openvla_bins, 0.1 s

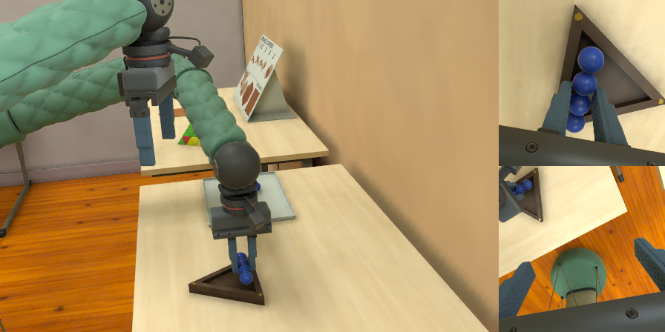R -137 -34 866, 5 93 36, -12 36 -92, 110. L -12 193 1124, 6 93 36, -99 11 -13, 23. Camera 1389, -6 -93 -36

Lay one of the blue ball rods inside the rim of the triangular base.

128 128 128 128 128 128 255 128 131 128 128 128 128 45
